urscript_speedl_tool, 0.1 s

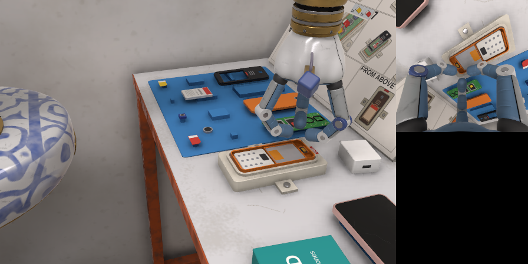R 141 292 472, 0 100 0, -70 0 71, 20, tips 0 -19 133, 16 9 132, -16 9 132. Camera 337, 0 52 85, 100 1 0

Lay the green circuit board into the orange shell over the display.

speedl(in_tool([-0.089, 0.111, 0.000, -0.01, 0.00, -0.06]), a=5)
rq_move(169)
set_thumb([0.000, -0.050, 0.018])
set_index([0.049, 0.025, 0.030])
set_middle([-0.049, 0.025, 0.030])
